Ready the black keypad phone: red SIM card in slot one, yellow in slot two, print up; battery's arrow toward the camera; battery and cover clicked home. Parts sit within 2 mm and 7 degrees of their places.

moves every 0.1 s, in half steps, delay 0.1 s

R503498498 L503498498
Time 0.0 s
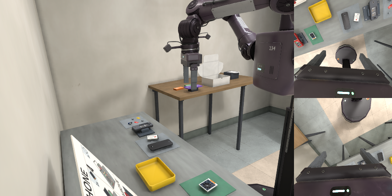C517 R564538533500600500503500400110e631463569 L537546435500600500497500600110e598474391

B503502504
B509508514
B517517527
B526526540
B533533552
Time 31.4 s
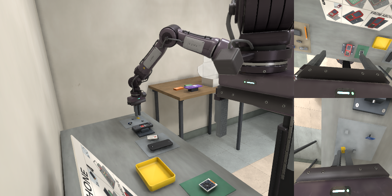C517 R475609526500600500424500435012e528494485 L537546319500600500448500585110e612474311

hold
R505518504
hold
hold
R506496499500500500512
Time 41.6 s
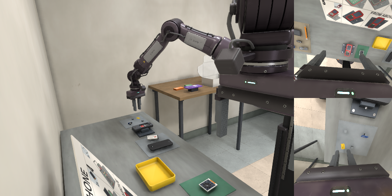C517 R475601525500600500424500435024e530488483 L538546319500600500448500585110e612474311

R504516500500496500500
R503524501
R503530501
R503532501501500502500
R502532499
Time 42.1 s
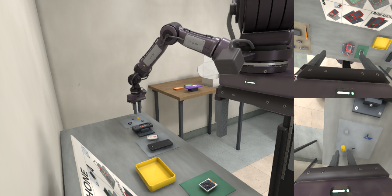C517 R475608526500600500425500434024e529492484 L538546319500600500448500585110e612474311

R503526498
R504522500
R503516501
R502510499
R503504498
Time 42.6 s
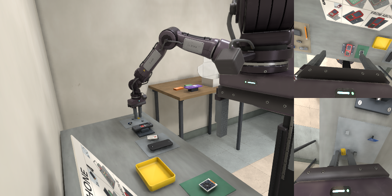C517 R475615525500600500425500434024e527497486 L538546319500600500448500585110e612474311

hold
hold
R503500498500500500497
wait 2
R503500498500500500496
R503500498500500500509
R504500500500500500497
hold
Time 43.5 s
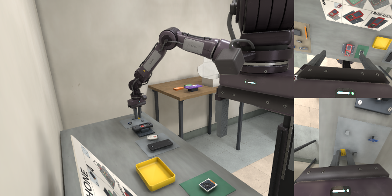C517 R475615525500600501425500434020e527497485 L538546319500600500448500585110e612474311

hold
R503500498500500500509
R502500499500500500497
hold
hold
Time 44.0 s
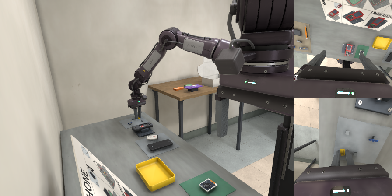C517 R475615525500600500425500434017e527497486 L538546319500600500448500585110e612474311

hold
R504500500
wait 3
R504498500
R504496500
R504492500
R502490499
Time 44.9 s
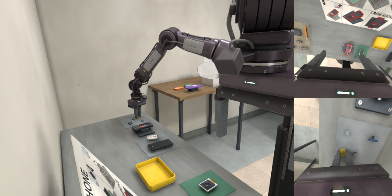C517 R475615525500600500425500434014e527497486 L538546319500600500448500585110e612474311

R502486499
R503482498
R503478498
R502480499
R503486501
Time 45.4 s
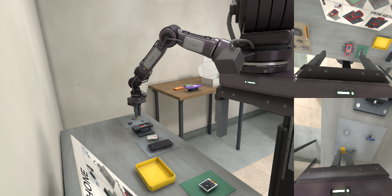C517 R475611525500600500425500434014e528495485 L538546319500600500448500585110e612474311

hold
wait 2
R503498498500500500486
R505500497500498500500
R504504495
R502510496498498501500
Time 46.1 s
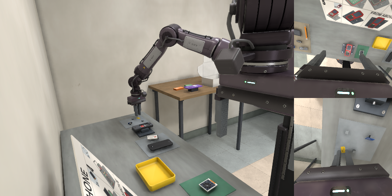C517 R475611525500600500425500433014e528494485 L538546319500600500448500585110e612474311

R503514498
R504516500500500500500
R503512501
R502508499
R503504498
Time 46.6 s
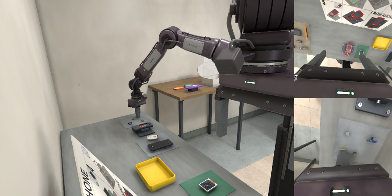C517 R475615525500600500426500433000e527497485 L538546319500600500448500585110e612474311

hold
hold
hold
R503500501500502500500
R502500503500504500500
R501500509500508500500
